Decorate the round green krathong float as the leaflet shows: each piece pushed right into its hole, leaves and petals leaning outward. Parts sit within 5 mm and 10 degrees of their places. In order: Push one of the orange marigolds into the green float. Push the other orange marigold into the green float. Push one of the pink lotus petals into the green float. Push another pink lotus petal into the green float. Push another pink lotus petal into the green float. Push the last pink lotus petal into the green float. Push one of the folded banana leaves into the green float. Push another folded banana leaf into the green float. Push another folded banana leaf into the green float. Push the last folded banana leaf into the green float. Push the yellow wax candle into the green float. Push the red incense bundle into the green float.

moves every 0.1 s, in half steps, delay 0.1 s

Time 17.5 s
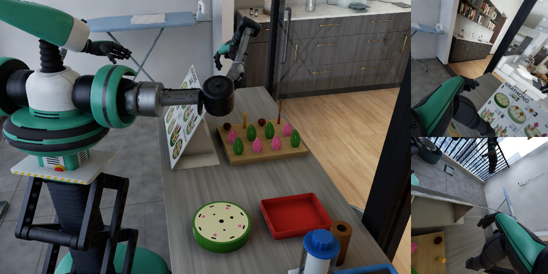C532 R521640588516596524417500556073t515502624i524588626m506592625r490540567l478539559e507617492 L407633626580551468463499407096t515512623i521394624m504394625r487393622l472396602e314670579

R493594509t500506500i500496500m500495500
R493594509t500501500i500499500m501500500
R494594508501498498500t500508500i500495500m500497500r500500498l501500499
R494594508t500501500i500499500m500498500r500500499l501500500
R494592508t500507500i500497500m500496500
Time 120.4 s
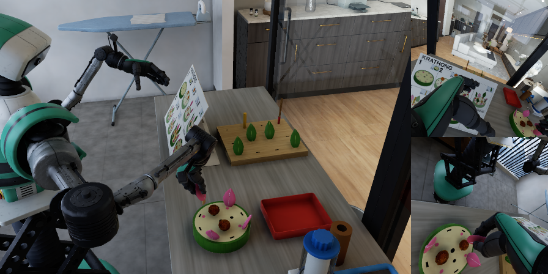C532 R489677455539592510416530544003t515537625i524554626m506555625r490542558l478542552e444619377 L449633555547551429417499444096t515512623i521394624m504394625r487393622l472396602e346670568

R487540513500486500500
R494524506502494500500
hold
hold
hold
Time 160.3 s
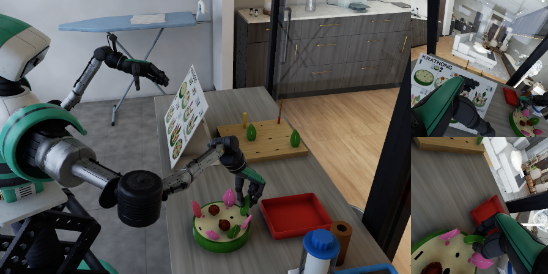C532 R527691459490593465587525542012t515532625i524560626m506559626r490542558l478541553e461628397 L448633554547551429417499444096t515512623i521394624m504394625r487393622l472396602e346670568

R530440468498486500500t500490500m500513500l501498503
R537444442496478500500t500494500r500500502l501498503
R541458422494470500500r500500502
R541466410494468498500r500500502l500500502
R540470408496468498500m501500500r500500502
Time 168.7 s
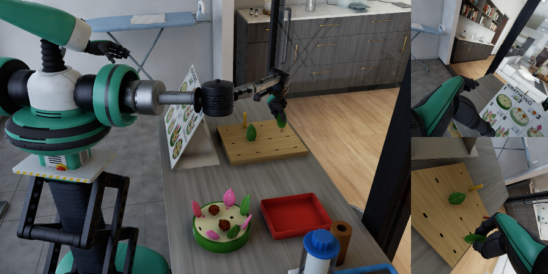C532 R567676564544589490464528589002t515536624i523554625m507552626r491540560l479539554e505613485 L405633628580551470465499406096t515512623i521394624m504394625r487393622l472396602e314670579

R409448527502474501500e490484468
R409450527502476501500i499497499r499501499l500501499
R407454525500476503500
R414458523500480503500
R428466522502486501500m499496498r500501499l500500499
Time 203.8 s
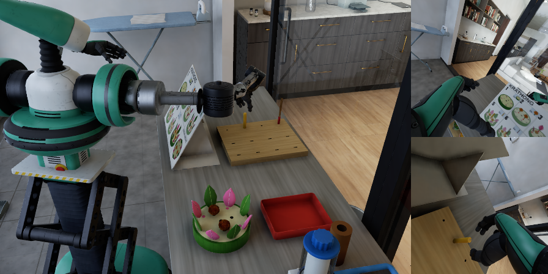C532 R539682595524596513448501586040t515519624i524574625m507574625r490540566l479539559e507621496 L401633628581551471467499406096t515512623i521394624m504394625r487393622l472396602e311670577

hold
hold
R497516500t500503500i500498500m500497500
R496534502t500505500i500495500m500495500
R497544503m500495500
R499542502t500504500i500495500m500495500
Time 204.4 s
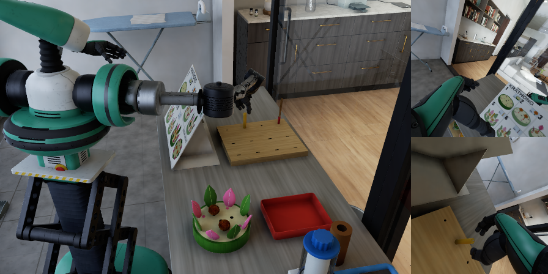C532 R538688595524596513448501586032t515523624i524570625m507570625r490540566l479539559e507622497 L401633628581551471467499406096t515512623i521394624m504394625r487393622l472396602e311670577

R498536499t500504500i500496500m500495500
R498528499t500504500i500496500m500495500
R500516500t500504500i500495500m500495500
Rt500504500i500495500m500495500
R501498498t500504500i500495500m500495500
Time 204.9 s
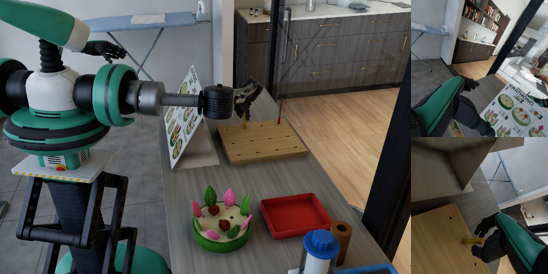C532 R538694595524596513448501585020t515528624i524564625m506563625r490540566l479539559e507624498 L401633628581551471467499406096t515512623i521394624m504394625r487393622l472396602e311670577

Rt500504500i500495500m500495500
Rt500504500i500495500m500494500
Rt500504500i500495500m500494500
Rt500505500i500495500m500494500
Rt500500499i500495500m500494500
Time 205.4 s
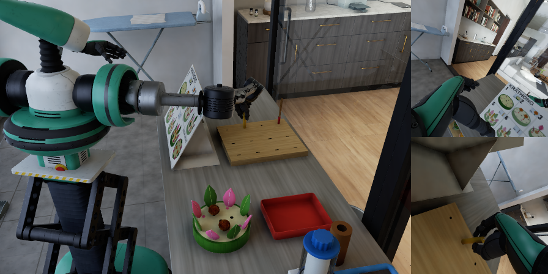C532 R538694595524596513448501585008t515533625i524557626m507555626r490540566l479539559e507624498 L401633628581551471467499406096t515512623i521394624m504394625r487393622l472396602e311670577

R500498500t500503499i499499499m500498499
R500488500t501508498i499498499m499498498r500500498l500500498
R500478500t501510498r500500497
R500470500i499497499m500497498l501500497
R497464500t500507498i499495498r500500497
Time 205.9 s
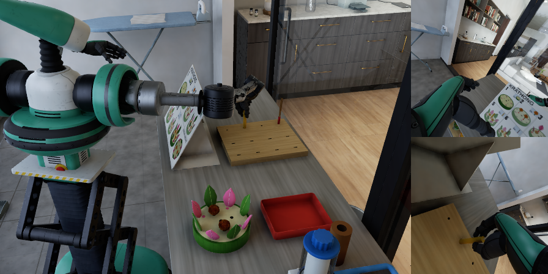C532 R539690595524596513448501586006t515534624i524557626m506554625r490540564l479539557e507623497 L401633628581551471467499406096t515512623i521394624m504394625r487393622l472396602e311670577

R487448494r500500497l501501498
R475432487l500500498
R457424477r500500497l500500498
R443424468l500500498
R434428463500500500500
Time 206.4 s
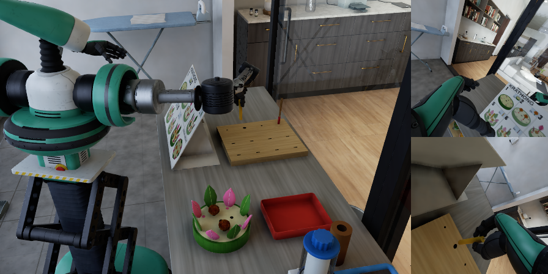C532 R530672591525596513448501586006t515534624i524557625m507553625r490540560l479540554e505612488 L401633628581551471467499406096t515512623i521394624m504394625r487393622l472396602e311670577

R430436462r500501498l500501498
R436448464
R448462472
R469482484499500502500r500502499e490490478
hold
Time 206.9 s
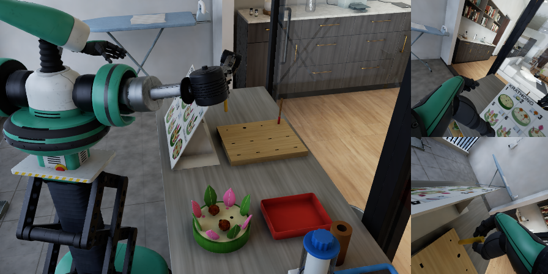C532 R515660583525596513449502586006t515534624i524557625m507553625r490541558l478541552e499601477 L401632628581551471467499406096t515512623i521394624m504394625r487393622l472396602e311670577

R500500500
hold
hold
B497500493
B491500481
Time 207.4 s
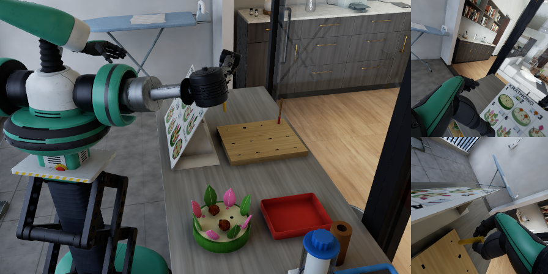C532 R515660582525596513449502586006t515534624i524557625m507553625r490542557l478541552e499602475 L402633628581551470466499406096t515512623i521394624m504394625r487393622l472396602e312670577

B484501469
B478501457
B473502446
B469502437
B466503431
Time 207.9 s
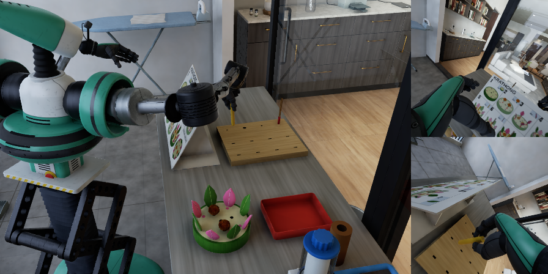C532 R523660544527596508465502594006t515534624i524557625m507553625r490542557l478541552e488602442 L420633609574551457450499413096t515512623i521394624m504394625r487393622l472396602e322670576

B464503427
B463503425
B464503426
B465503429
B468503435
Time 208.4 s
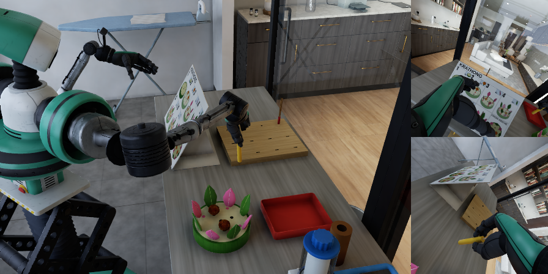C532 R521660483528596501492501600006t515534624i524557625m507553625r490542557l478541552e460602396 L440632575559552438428499430096t515512623i521394624m504394625r487393622l472396602e336670570

B472502443
B477501453
B483501465
B489501478
B495500490
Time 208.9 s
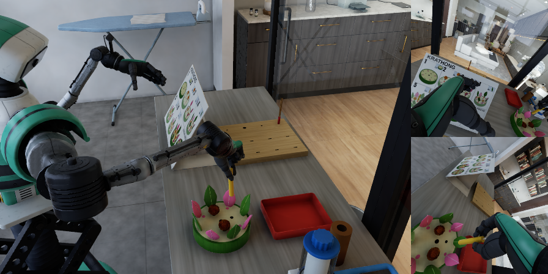C532 R512660450528596497508501600006t515534624i524557625m507553625r490542557l478541552e438602374 L446632553549552430418499442096t515512623i521394624m504394625r487393622l472396602e344670565

hold
hold
hold
hold
hold
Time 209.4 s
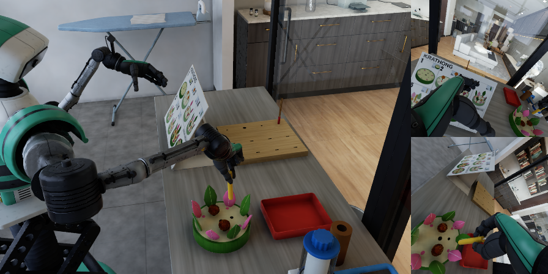C532 R512660450528596496509502600006t515534624i524557625m507553625r490542557l478541552e438602373 L447633553549551429418499443096t515512623i521394624m504394625r487393622l472396602e344670565

R490512501
R482528503
R472542502
R468548504t499507498m499498500l500501500
R476548502
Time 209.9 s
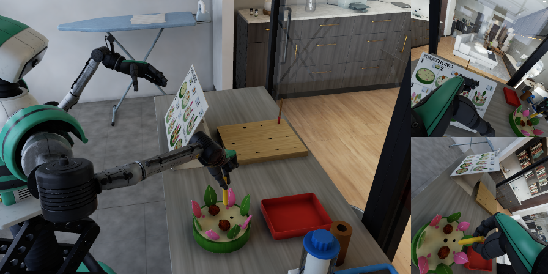C532 R507669450528596496509502600006t515534624i524557625m507554625r490542557l478541552e436600372 L447633553549551429418499443096t515512623i521394624m504394625r487393622l472396602e344670565

R490542501
R498524500
hold
hold
hold
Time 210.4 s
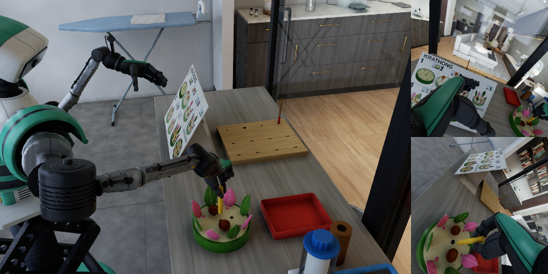C532 R506674450528596496509502600006t514534624i524557625m506554626r490542557l478542552e437601373 L447633553549551429418499443096t515512623i521394624m504394625r487393622l472396602e344670565

hold
R500500500
R500500498
Rt502507498m500497498
hold
hold
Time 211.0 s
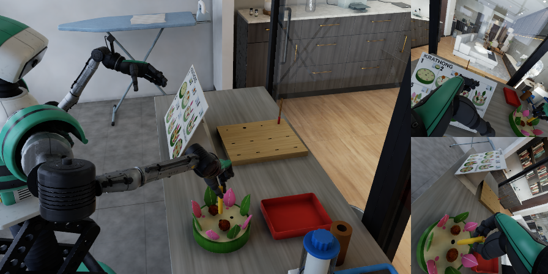C532 R506674450528596496509502600006t515534624i524557625m506553625r490542557l478542552e436601372 L447633553549551429418499443096t515512623i521394624m504394625r487393622l472396602e344670565

R500510500504500498500
R500520498510502499500
R502530496510502499500
R502534496508500499500
R500532500
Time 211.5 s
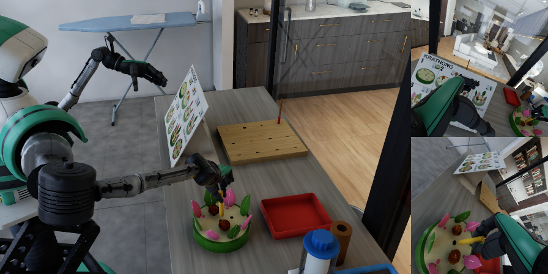C532 R506680450529596502509495599006t515534624i524557625m506553625r490542557l478542552e436603372 L447633553549551429418499443096t515512623i521394624m504394625r487393622l472396602e344670565

R500524500
R500512500
hold
hold
hold
R500500500498500504500
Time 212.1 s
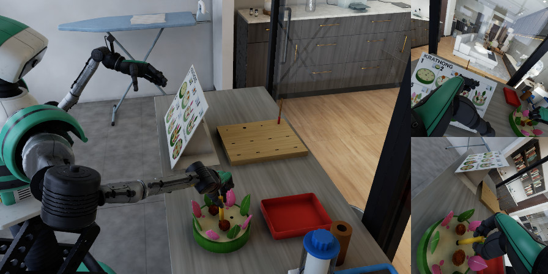C532 R506684450529596503509494599006t515534624i524557625m506553625r490542557l478542552e437604372 L447633553549551429418499443096t515512623i521394624m504394625r487393622l472396602e344670565

R502502502495500508500
R502506502
R500508500
R500506498
hold
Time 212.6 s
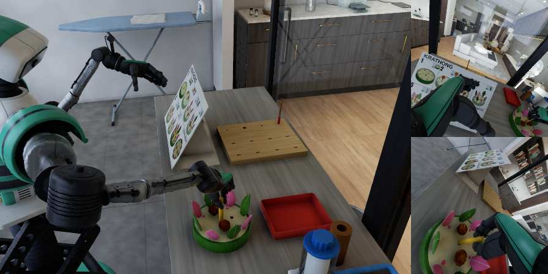C532 R506685450525597501509497600006t515534624i524557625m506553625r490542557l478542552e439605373 L447633553549551429418499443096t515512623i521394624m504394625r487393622l472396602e344670565

Rt500507498m500498499
hold
hold
R498502500
R498506500
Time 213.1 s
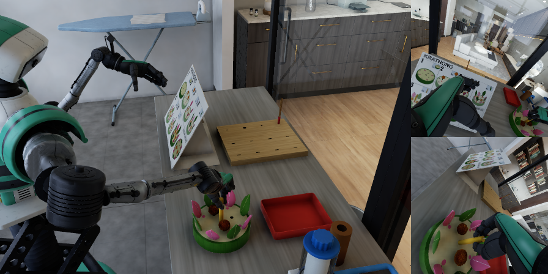C532 R506686450526597501509497600006t515534624i524557625m506554625r490542557l478542552e439605373 L447633553549551429418499443096t515512623i521394624m504394625r487393622l472396602e344670565

R500506500
hold
hold
hold
R500508500502500502500
R500516498
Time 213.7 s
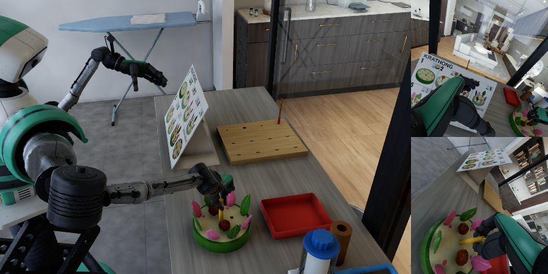C532 R506687450525597501509497600006t515534624i524557625m506554625r490542557l478542552e440606373 L447633553549551429418499443096t515512623i521394624m504394625r487393622l472396602e344670565

R500518498
R500516500
hold
hold
R498502498
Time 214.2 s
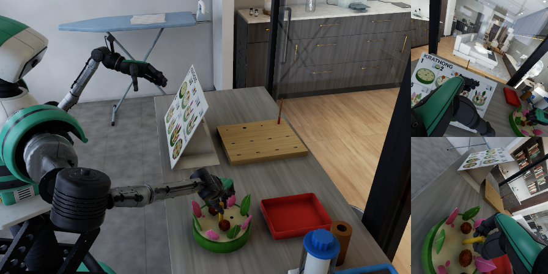C532 R506690450525597502509496599006t514534624i524557625m506554625r490542557l478542552e441607373 L447633553549551429418499443096t515512623i521394624m504394625r487393622l472396602e344670565

hold
Rt500505499i499496499
R500500500t500502500i500499500m500499500
R500496500t500499500i500501500m500501500
R500496500t500499500m500502500
R500494500t500498500i500502500m500502500
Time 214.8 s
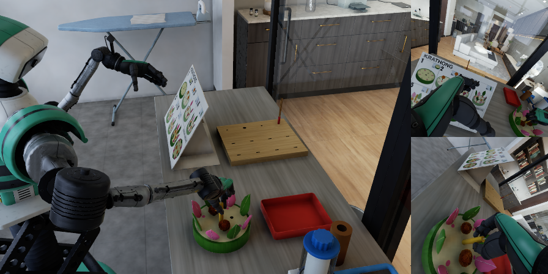C532 R506690450525597502509496599008t514533625i524558626m506554626r490542557l478542552e440607373 L447633553549551429418499443096t515512623i521394624m504394625r487393622l472396602e344670565

R500490500t500498500i500503500m500503500
R500486500t500495500i500506500m500507500r500499501l500499501
R500474500t501490500i500511500m500514500r500499502l500498504
R502460498t501488500i500512500m500516500r500497504l500499503
R515446487500506500500t501492500i500509500m500511500r500499506l500500503
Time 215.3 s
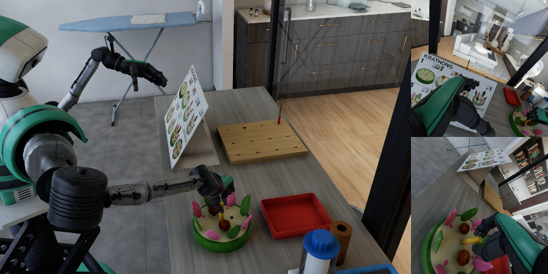C532 R506685450525597502509496599025t515526625i524566626m506565626r490541559l478540554e439605373 L447633553549551429418499443096t515512623i521394624m504394625r487393622l472396602e344670565

R532436476498514498500l500501503
R551440462498520496500l501500502
R564450451498526496500r500500502l500500502
R572458447496528496500r500500502l501499502
R574464445496528496500
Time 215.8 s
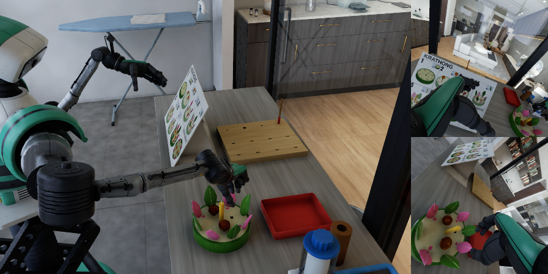C532 R519670440527596495526497596038t515520624i524573626m506573625r490540565l478540558e436601372 L447633553549551429418499443096t515512623i521394624m504394625r487393622l472396602e344670565

R574468445496528494500
R574470443494528494500l500499501
R576472444494528494500
R576474444496528496500e525506516
R577476442496528496500
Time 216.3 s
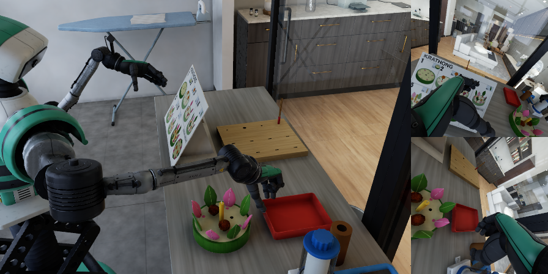C532 R539662424529594484551499586038t515520624i524573626m506573625r490541566l479539560e442603375 L447633553549551429418499443096t515512623i521394624m504394625r487393622l472396602e344670565

R574480443494524496500
R566482453494518496500
R551488462496512498500
R528494478498506498500
hold
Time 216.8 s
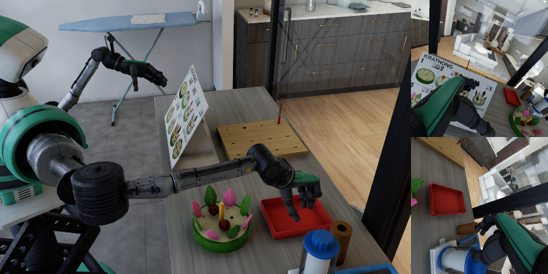C532 R556657411527593476565501576038t515520624i524573626m506573625r490541566l478539560e449610380 L447633553549551429418499443096t515512623i521394624m504394625r487393622l472396602e344670565

hold
R500498500
hold
R500500500
hold
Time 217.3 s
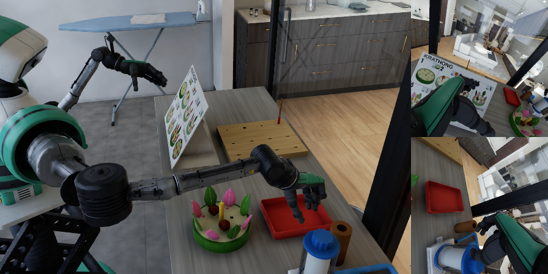C532 R557657411528593476565500576038t515520624i524573626m506573625r490541566l478539560e449610380 L447633553549551429418499443096t515512623i521394624m504394625r487393622l472396602e344670565

B502500505
B506499516
B510498528
B513497538
B517496548
